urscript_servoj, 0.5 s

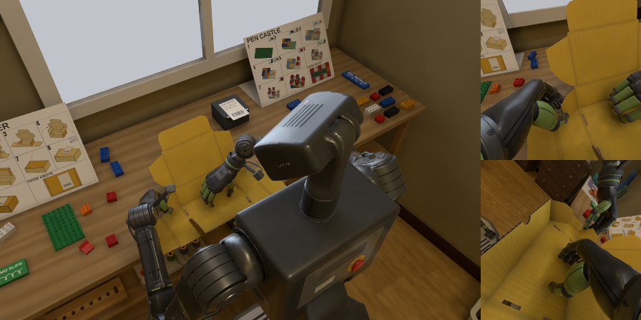R joints 46 26 -61 89 74 -63 -46, 448 -19 18, 7 1 -100, -2 100 1, 55, tips 16 12 124, 21 82 125, 4 81 125, -12 82 121, -27 84 109. L joints 10 19 -8 109 34 -70 28, 488 153 56, 4 -50 -86, -100 -6 -1, 16, tips 15 -32 124, 21 -63 125, 4 -62 125, -12 -62 122, -28 -64 109. Torso joints 405. Base. Camera -264 360 1082, 57 -37 -73, -55 -84 0
servoj([0.7968, 0.4587, -1.0663, 1.5533, 1.2904, -1.1024, -0.8070]) # right
rq_move(110) # right
set_thumb([0.016, 0.012, 0.124]) # right
set_index([0.021, 0.082, 0.125]) # right
set_middle([0.004, 0.081, 0.125]) # right
set_ring([-0.012, 0.082, 0.121]) # right
set_little([-0.027, 0.084, 0.109]) # right
servoj([0.1688, 0.3230, -0.1347, 1.9030, 0.5880, -1.2183, 0.4973]) # left
rq_move(213) # left
set_thumb([0.015, -0.032, 0.124]) # left
set_index([0.021, -0.063, 0.125]) # left
set_middle([0.004, -0.062, 0.125]) # left
set_ring([-0.012, -0.062, 0.122]) # left
set_little([-0.028, -0.064, 0.109]) # left
set_torso([0.405])
set_base([0.000, 0.000, 0.0000])

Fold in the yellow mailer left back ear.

servoj([0.7748, 0.4600, -1.0633, 1.5280, 1.3067, -1.0776, -0.8512]) # right
rq_move(114) # right
set_thumb([0.012, 0.014, 0.124]) # right
set_index([0.021, 0.081, 0.125]) # right
set_ring([-0.013, 0.082, 0.121]) # right
set_little([-0.028, 0.085, 0.109]) # right
servoj([0.1618, 0.1749, -0.3890, 2.0067, 0.0752, -1.3427, 0.8710]) # left
rq_move(215) # left
set_index([0.021, -0.062, 0.125]) # left
